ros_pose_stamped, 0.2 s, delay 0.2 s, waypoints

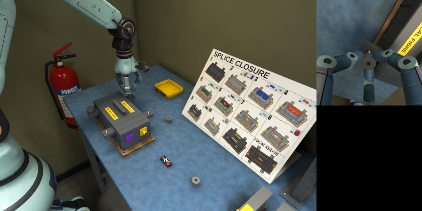R 439 65 122, 0 1 -100, -100 5 0, 20, tips 0 -19 146, 15 8 146, -16 9 146. Base. Camera 121 -600 581, 46 66 -60, 81 -59 -2
pose: {position: {x: 0.4385, y: 0.0650, z: 0.1223}, orientation: {x: -0.689, y: 0.725, z: 0.002, w: 0.002}}
gripper: {position: 0.0201}
thumb: {thumb_x: 0.0000, thumb_y: -0.0192, thumb_z: 0.1461}
index: {index_x: 0.0146, index_y: 0.0079, index_z: 0.1463}
middle: {middle_x: -0.0161, middle_y: 0.0087, middle_z: 0.1462}
base: {forward: 0.0000, left: 0.0000, turn_left: 0.000}

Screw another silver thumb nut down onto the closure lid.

pose: {position: {x: 0.4375, y: 0.0642, z: 0.1140}, orientation: {x: -0.689, y: 0.725, z: 0.002, w: 0.002}}
gripper: {position: 0.0046}
thumb: {thumb_x: 0.0000, thumb_y: -0.0097, thumb_z: 0.1421}
index: {index_x: 0.0021, index_y: 0.0009, index_z: 0.1393}
middle: {middle_x: -0.0037, middle_y: 0.0022, middle_z: 0.1397}
base: {forward: -0.0002, left: -0.0001, turn_left: 0.000}
